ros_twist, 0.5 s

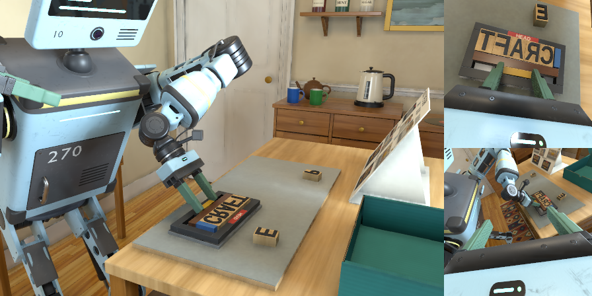R 413 -236 330, -1 91 -41, 100 -3 -8, 110. L 498 81 50, 66 15 -74, 22 -98 0, 55. Base. Camera 1054 -507 426, -62 72 -29, 76 66 1

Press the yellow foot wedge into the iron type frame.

right_twist: {linear: {x: 0.000, y: 0.000, z: 0.000}, angular: {x: 0.00, y: 0.00, z: 0.00}}
right_gripper: {position: 0.110}
left_twist: {linear: {x: 0.000, y: 0.001, z: 0.023}, angular: {x: 0.00, y: 0.00, z: 0.00}}
left_gripper: {position: 0.044}
cmd_vel: {linear: {x: 0.000, y: 0.000}, angular: {z: 0.000}}
